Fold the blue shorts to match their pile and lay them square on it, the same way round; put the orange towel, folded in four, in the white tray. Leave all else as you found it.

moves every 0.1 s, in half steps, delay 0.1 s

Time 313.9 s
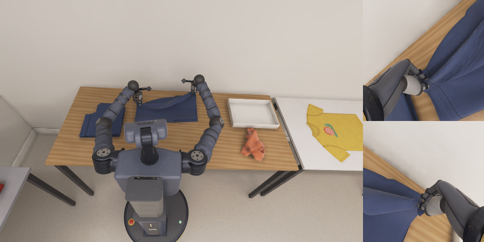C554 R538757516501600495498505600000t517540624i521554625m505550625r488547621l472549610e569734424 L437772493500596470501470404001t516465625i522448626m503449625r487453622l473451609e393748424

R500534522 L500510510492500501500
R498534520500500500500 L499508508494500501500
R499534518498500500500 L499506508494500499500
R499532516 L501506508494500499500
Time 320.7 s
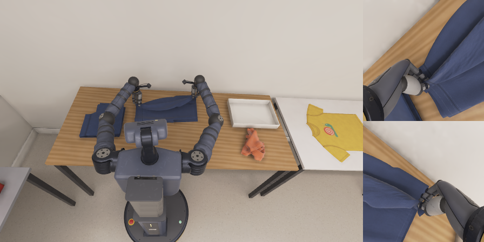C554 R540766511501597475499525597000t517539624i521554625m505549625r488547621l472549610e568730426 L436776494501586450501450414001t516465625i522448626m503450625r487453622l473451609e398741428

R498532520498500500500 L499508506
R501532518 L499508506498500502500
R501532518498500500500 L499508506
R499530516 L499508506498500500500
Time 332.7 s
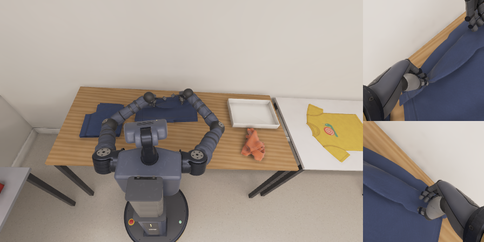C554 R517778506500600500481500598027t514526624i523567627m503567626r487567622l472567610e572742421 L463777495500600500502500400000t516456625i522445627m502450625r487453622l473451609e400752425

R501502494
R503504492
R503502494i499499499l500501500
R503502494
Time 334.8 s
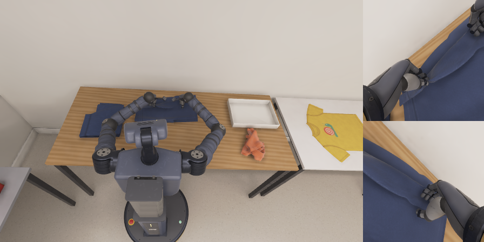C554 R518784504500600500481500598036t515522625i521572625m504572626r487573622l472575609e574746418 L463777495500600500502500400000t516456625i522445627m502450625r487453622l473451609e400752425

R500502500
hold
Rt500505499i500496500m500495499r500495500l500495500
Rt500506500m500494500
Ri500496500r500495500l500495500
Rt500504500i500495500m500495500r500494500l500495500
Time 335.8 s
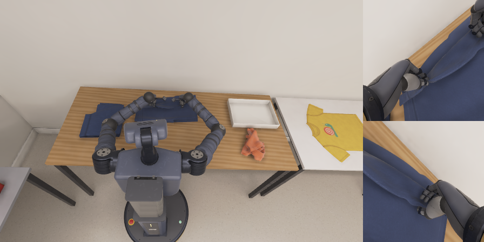C554 R518784504500600501481499598019t515530625i521565625m504563626r487563622l472565609e574746418 L463777495500600500502500400000t516456625i522445627m502450625r487453622l473451609e400752425

Rt500506500i500494500m500494500r500494500l500495500
Rt500507500i500494500m500494500r500494500l500495500
R500502502t501507499i500494499m500494499r500494500l501495500
Rt501507499i500493499m500493499r500494499l501495500
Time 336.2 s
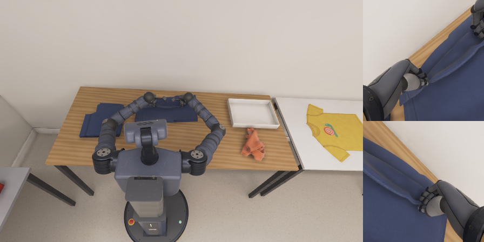C554 R518784504500600501481499598009t514534625i521560626m504557626r487556622l472559609e574746418 L463777495500600500502500400000t516456625i522445627m502450625r487453622l473451609e400752425

Rt501508499m500494499r500494499l500495500
Ri500495500m500494500r500495500l500495500
Rt501503499i500494500m500498499l500495500
R500502498t501502499i500493499
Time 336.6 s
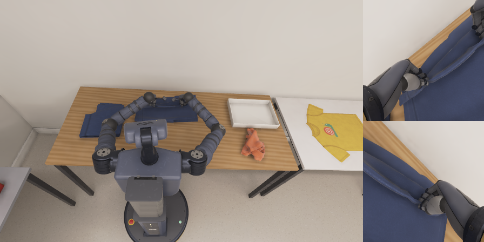C554 R518784504500600501481499598000t514538626i521554626m503552627r487549622l472552609e574746418 L463777495500600500502500400000t516456625i522445627m502450625r487453622l473451609e400752425

Rt501511497m501495498
Rt503527490i499489495m501491497
Rt505539481i498482491m501488494
Rt506542477i497478489m501486493
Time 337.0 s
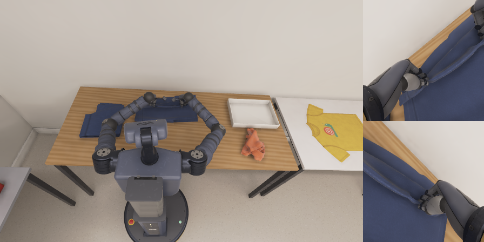C554 R518784504500600501481499598000t514538626i522552626m504551626r487547622l472549609e574746418 L463777495500600500502500400000t516456625i522445627m502450625r487453622l473451609e400752425

hold
hold
R500502502
Rm497486492
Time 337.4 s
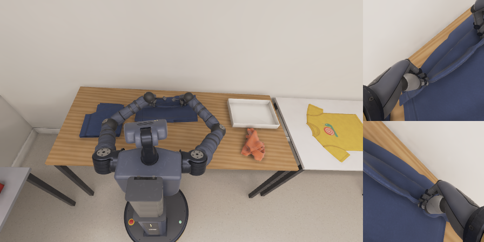C554 R518784504500600501481499598000t517542625i522553626m508551627r487547622l472549609e574746418 L463777495500600500502500400000t516456625i522445627m502450625r487453622l473451609e400752425

R498504502
R497504504
hold
hold
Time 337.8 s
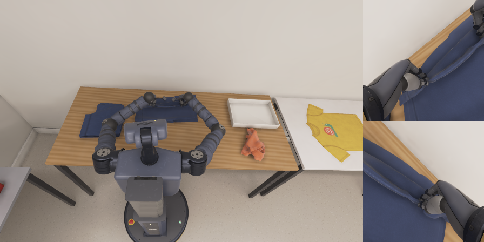C554 R518784504500600500481500598000t517542625i521553626m506551627r487547622l472549609e574746418 L463777495500600500502500400000t516456625i522445627m502450625r487453622l473451609e400752425

R500504502
R499504504
hold
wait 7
R499498504
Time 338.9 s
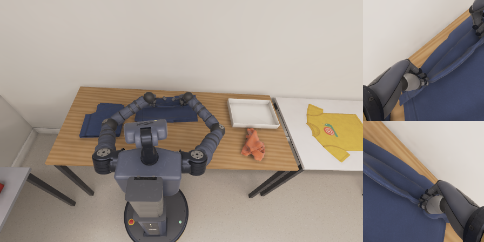C554 R518784505500600500481500598000t517542625i521553626m506551627r487547622l472549609e573746419 L463777495500600500502500400000t516456625i522445627m502450625r487453622l473451609e400752425

R499492506
R499486508
R501480508
R501478508
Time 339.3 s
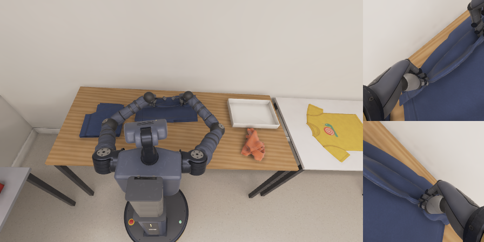C554 R517782506500600500481500598000t517542625i521553626m506551627r487547622l472549609e573745419 L463777495500600500502500400000t516456625i522445627m502450625r487453622l473451609e400752425

R499478508
R499482506
R499486506
R499490504
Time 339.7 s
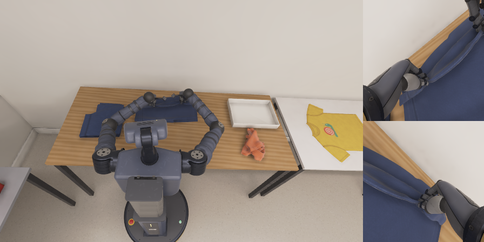C554 R517778507500600500481500598000t517542625i521553626m506551627r487547622l472549609e572743421 L463777495500600500502500400000t516456625i522445627m502450625r487453622l473451609e400752425

hold
hold
hold
R501492506 L499494504498500500500
R500484512 L501490508496500499500
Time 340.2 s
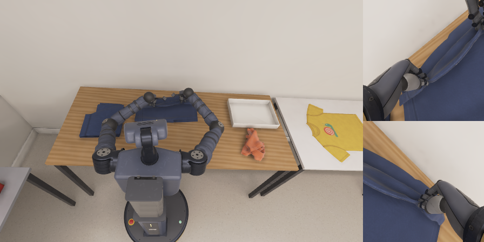C554 R517777508500600500481500598000t517542625i521553626m506551627r487547622l472549609e571742421 L463777495500600500502500400000t516456625i522445627m502450625r487453622l473451609e400752425

R501480514 L502488513494500499500
R501482514 L502488513494500499500
R501482516 L499486514494500499500
R501484516 L499488514494500501500
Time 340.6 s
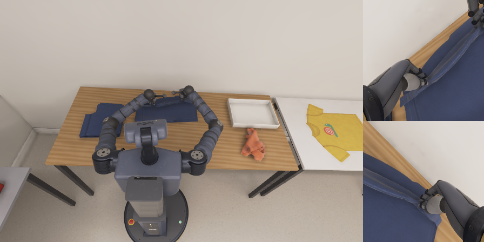C554 R518773511500600500481500598000t517542625i521553626m506551627r487547622l472549609e569740423 L463775497500600496502496400000t516456625i522445627m502450625r487453622l473451609e402749426

R503484519 L499490514494500501500
R502484521 L501492514494500499500
R500486520 L501494516494500499500
R500488520 L501494518494500501500
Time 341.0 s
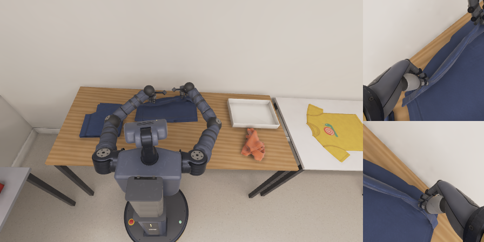C554 R518770515500600500481500598000t517542625i521553626m506551627r487547622l472549609e566738425 L463773500500600491502491400000t516456625i522445627m502450625r487453622l473451609e406746428

R502490523e484482511 L501494518492500501500
R502494525 L501498516492500501500
R504498525 L499500518492500501500
R502500525502502500500 L501502518492500501500
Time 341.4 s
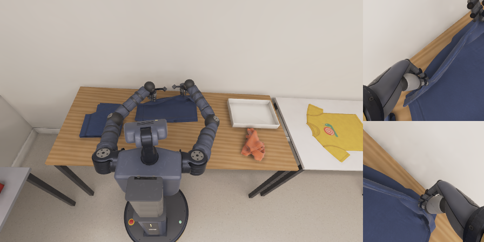C554 R518768519500600500481500598000t517542625i521553626m506551627r487547622l472549609e562735427 L463772504500599486502486401000t516456625i522445627m502450625r487453622l473451609e410742430

R502504525 L500504520492500499500
R502506525502502500500 L501504518492500499500
R502508523 L499506518492500501500
R502512523502502498500 L499508516492500501500
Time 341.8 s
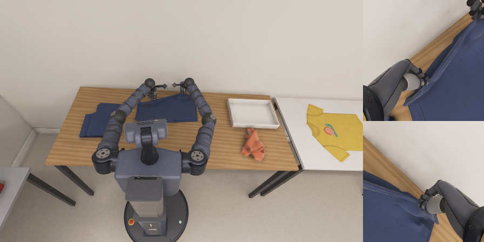C554 R518769525500600501482499598000t517542625i521553626m506551627r487547622l472549609e557734429 L463773508501598479501479402000t516456625i522445627m502450625r487453622l473451609e416738431

R502514521 L499510516492500501500
R502514521502502500500 L499510516494500501500i496528487
R503516519504502501500 L501510514494500501500
R501518518 L502512513494500501500
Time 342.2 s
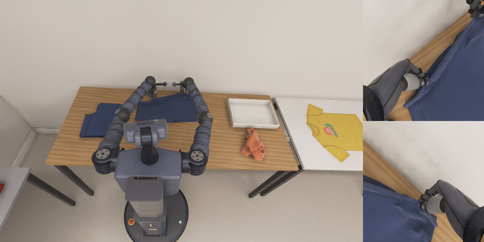C554 R519772530500600502483498599000t517542625i521553626m506551627r487547622l472549609e552733431 L463775511500596473501473404000t516455625i522444627m502450625r487453622l473451609e423734432

R503518517 L500512512494500499500
R501516516502502500500 L498512512496500499500
R503518515 L498508512498500500500
R501518514 L499506506498500502500e574444487
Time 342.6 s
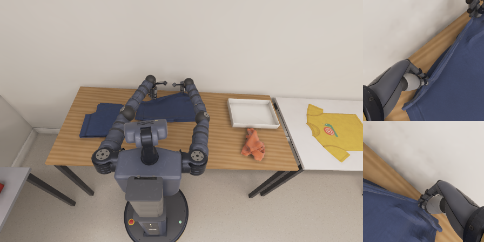C554 R519776534499600503484497599000t517542625i521553626m506551627r487547622l472549609e547733432 L463777514501595468501468405000t516455625i522444627m502450625r487453622l473451609e432728432

R502510509e481498503 L500504500e559456486
Re496498501 Le523484494
hold
hold
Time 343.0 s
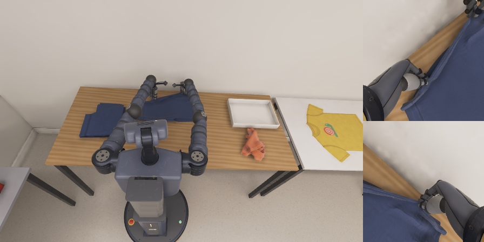C554 R519778536499600503485497599000t517542625i521553626m506551627r487547622l472549609e543733433 L464778514500594467501467406000t516455625i522444627m502450625r487453622l473451609e442720430

hold
hold
R504502501 L500498502t505459477e472526507
Rt502529485i498484492m499493495r500505500l499504501 L498500500502500500500t503470485i497520492m503504497r500495500l499496500
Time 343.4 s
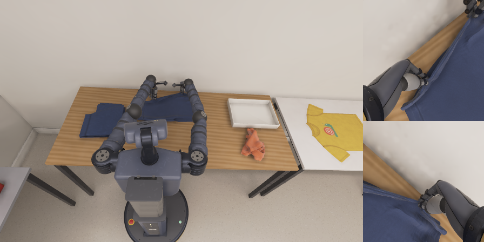C554 R519778536499600503484496599000t517542625i521553626m506551627r487547622l472549609e543733433 L464778514500594467501467406000t516455625i522444627m502450625r487453622l473451609e442720430

Rt500505496i499503499m498507498r500510500l498511501 L494502499t500496496i499503497m502493499r500490500l498487501
R500500500t499486499i501514500m499517499r500520500l499523501 L494502497502498500500t500515499i501489499m501486500r499481500l499481501
R502500498502500500500t499481500i502514499m500516500r500514500l501518500 L499500496504498499500t499520499i503488498m501482500r500485500l501483500
R502502498t498479501i501513499m500513500r501509499l502510499 L501500496504500499500t498524500i502487498m501485501r501491499e467522502
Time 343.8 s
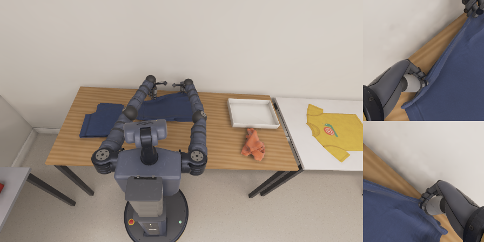C554 R519778536500600504485496599002t517541623i520559626m504558625r487557622l471561610e543733433 L463778515500595469502469405000t516457624i520441626m503443624r487443622l471439610e434728432

Rt499491501i500505500m500505500r501506500l501503499 L500500498t499512500i500494499m501493500r501494500l501495499e478504500
R498502500i500501500 L500500498504500501500t500503500i500499500m500499500
R498502500502500500500t500501500r500503500
L500500498502500500500
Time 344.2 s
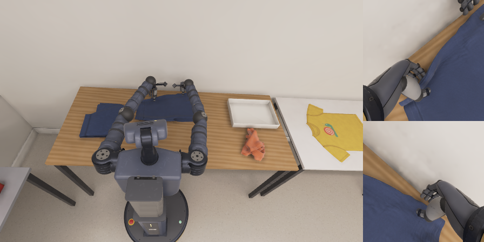C554 R519779536499600504485496599032t515523624i521570626m504570625r488568622l472571610e544734433 L463779514500596471502471404033t515477624i521429625m504430625r488432622l473429610e428731432

L500500498502500498500e484502501
R500500500 L500500498504500499500e481504503
L498500500502500500500e490498500
Le500498500
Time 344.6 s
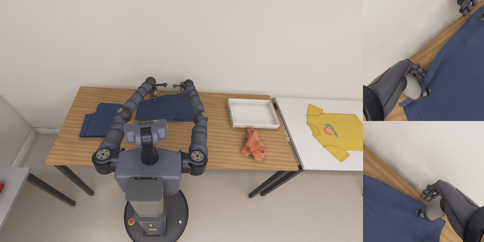C554 R519779536499600505485495599031t515524624i521569625m504570625r488570621l472572610e544734432 L463779514500596474502474404031t515476624i521430625m504430625r488430622l473428609e425732432

hold
hold
hold
hold
R500488498 L498490498504500499500
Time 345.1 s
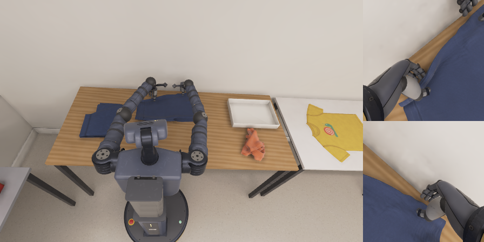C554 R519779536499600505485495599031t515524624i521569625m504570625r488570621l472572610e544734432 L463779514500596474502474404031t515476624i521430625m504430625r488430622l473428609e425732432

R503476494 L499480496508500499500
R503468492 L496474491510500500500
R504468491 L494474489512500500500
R506470489 L490472486514500501500
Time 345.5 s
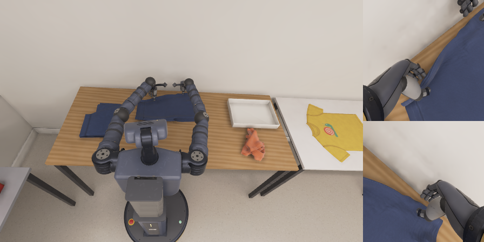C554 R519775535499600505485495599031t515524624i521569625m504570625r488570621l472572610e547733432 L463775513500598479501479402031t515476624i521430625m504430625r488430622l473428609e420734432

R506470487 L489472484514500501500
R509470483498500500500 L485470481510500500500
R510468479496500499500 L484470479508500499500
R515470476 L480470476508500499500
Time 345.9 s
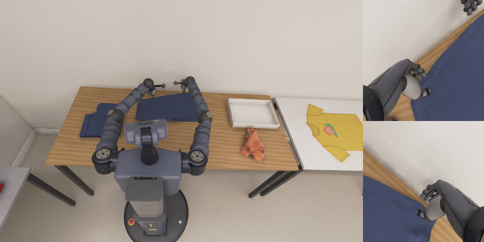C554 R521768532499600505485495599031t515524624i521569625m504570625r488570621l472572610e552732431 L460769510500599488502488401031t515476624i521430625m504431625r488430622l473428609e410737431

R515470474496500499500 L474472473508500499500
R520474471 L473472471508500501500
R520476471 L471476468508500501500
R520484471498500500500 L471478470506500499500
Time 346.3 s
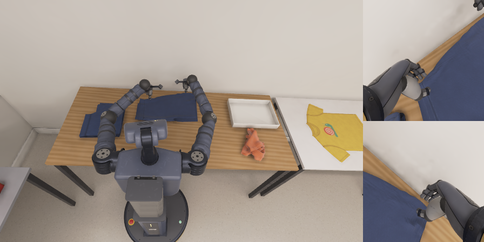C554 R524762527500600503485497599031t515524624i521569625m504570625r488570621l472572610e559731429 L455763505500600495502495400031t515476624i521430625m504431625r488430622l473428609e400738429

R517486473496500501500 L473480471504500499500
R517488475 L474484473504502501500
R516490477498500500500 L476488475504500501500
R511496484 L484492485
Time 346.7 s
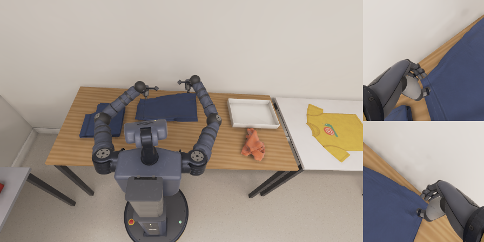C554 R528759521500600501485499599031t515524624i521569625m504570625r488570621l472572610e566731426 L449759499500600500501500400030t515476624i521430625m504431625r488430622l473428609e391739426

L495496495
hold
R500500502
R498498498t500504500i500496500m500496500r500496500l500496500 L500500498t500498500i500502500m500502500r500501500l500501500
